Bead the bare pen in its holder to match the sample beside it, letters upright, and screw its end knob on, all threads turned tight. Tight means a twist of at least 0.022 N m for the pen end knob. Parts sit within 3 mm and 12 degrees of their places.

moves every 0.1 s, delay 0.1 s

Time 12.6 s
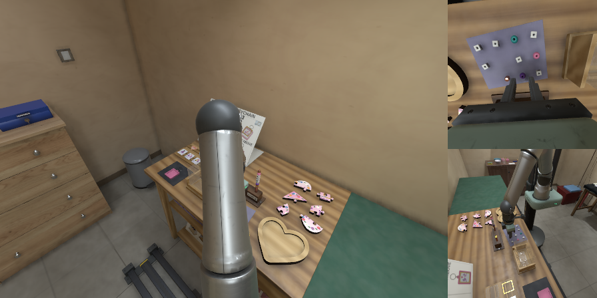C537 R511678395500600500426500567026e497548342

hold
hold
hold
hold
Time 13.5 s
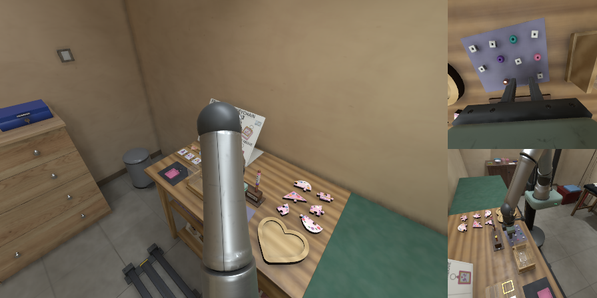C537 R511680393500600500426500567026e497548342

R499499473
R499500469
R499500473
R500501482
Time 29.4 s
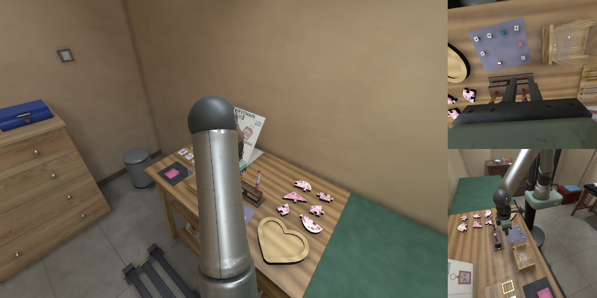C537 R506658402500600500428500570024e491541333

R471514465499505500500
R473517468500505500500
R477522472500505500500
R484530482
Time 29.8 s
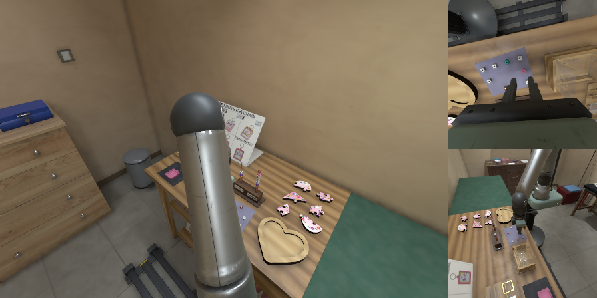C537 R493666387500600500434500575024e485539329

R492534491
R498529497
R500520499
R500510500
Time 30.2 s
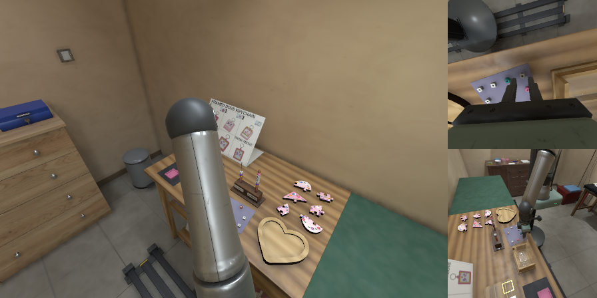C537 R490679383500600500435500576024e484544335

R500503500
hold
R500500500
hold
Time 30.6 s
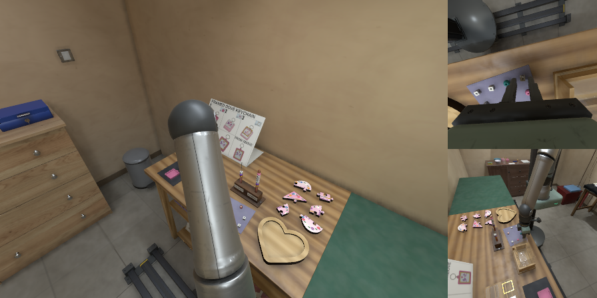C537 R490680384500600500435500576024e484545336

hold
R500505500500501500497
R500510500
R500511500500500500497
R500509500
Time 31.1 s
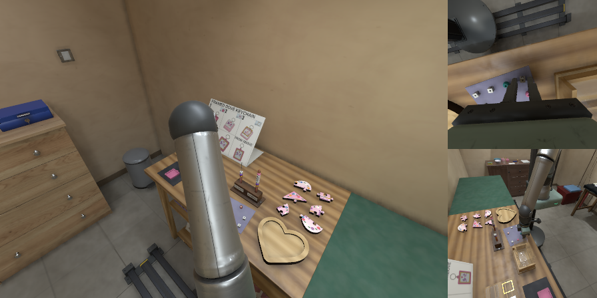C537 R490683383500600500436500577017e484547338

hold
R500502500
R500500500
R500500500500500500497
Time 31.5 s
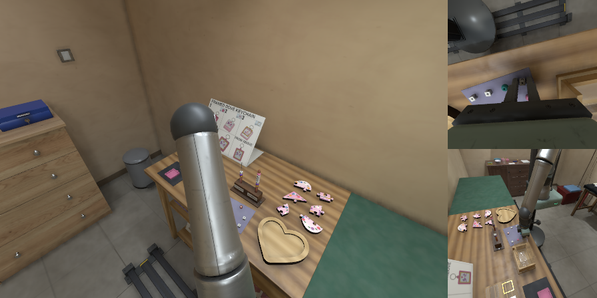C537 R490685383500600500436500576017e484548339

hold
R500500500500500500497
hold
R500500500500500500497
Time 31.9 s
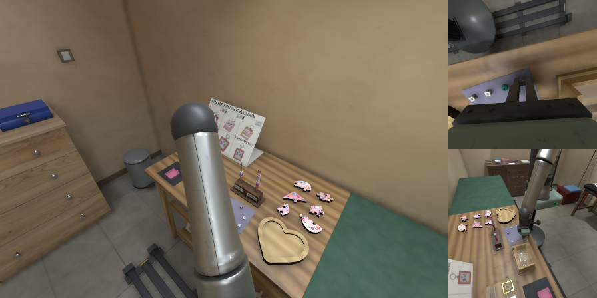C537 R490685383500600500436500576012e484548339

hold
hold
hold
R501488501e504492492
R502474502
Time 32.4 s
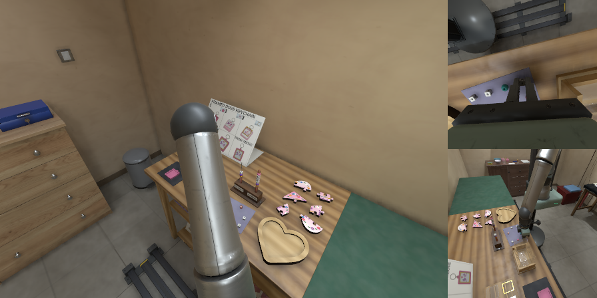C537 R490683384500600500436500577011e485546337

R506463507500499500500
R510457513500497500500
R514454516500496500500
R515454518499496500500
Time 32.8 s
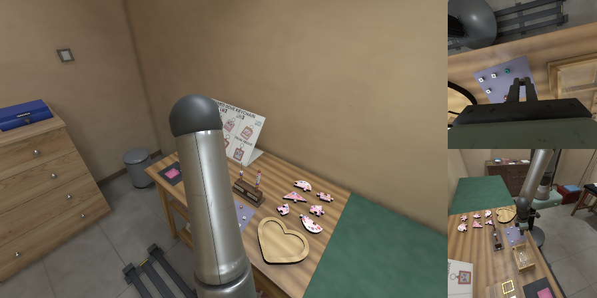C537 R494664389500600500433500574011e488538328

R515454519499496500500
R516454519500496500500
R517455520500495500500
R519458523500495500500
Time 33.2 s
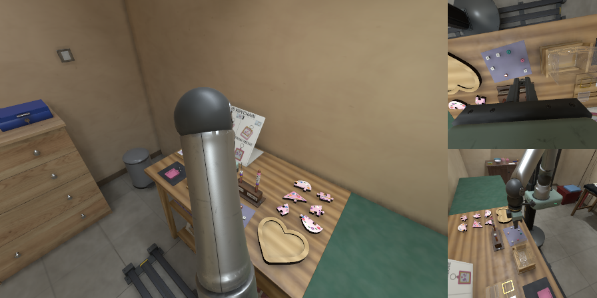C537 R501644397500600500428500569011e492534323

R523466527500497500500
R527474532500498500500
R529487535
R528497534
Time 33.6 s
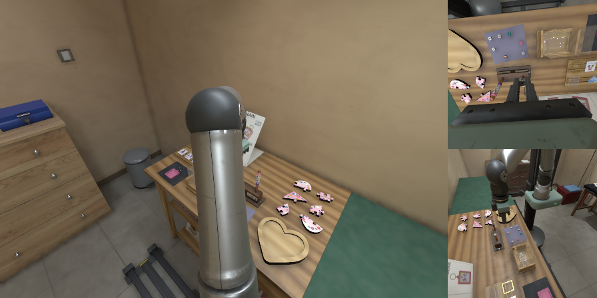C537 R513632411500600500425500567011e496538329

R521505526
R514508517
R507506508
hold
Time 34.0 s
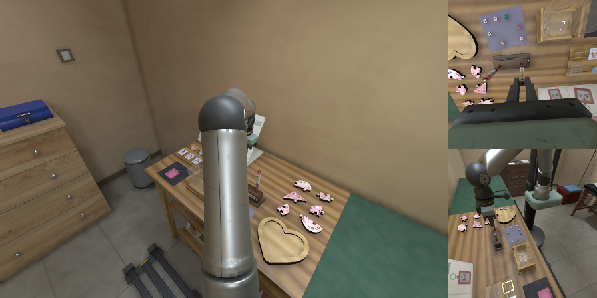C537 R520634419500600500425500567011e499543337

hold
hold
hold
R500509500
R500517500
